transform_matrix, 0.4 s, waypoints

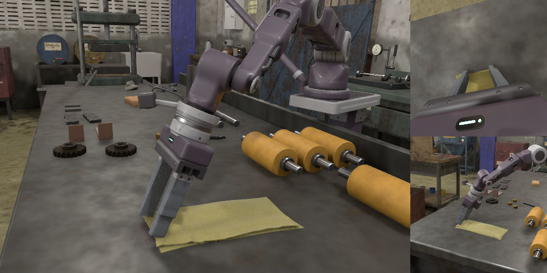R 743 104 19, 39 -10 -91, -27 -96 -1, 57. Camera 986 524 301, -61 -74 -29, -78 63 2
matrix: 0.879 -0.269 0.394 0.743 -0.249 -0.963 -0.102 0.104 0.407 -0.009 -0.913 0.019; gripper: 0.057

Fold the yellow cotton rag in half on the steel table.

matrix: 0.879 -0.269 0.394 0.745 -0.250 -0.963 -0.101 0.113 0.407 -0.009 -0.913 0.017; gripper: 0.075
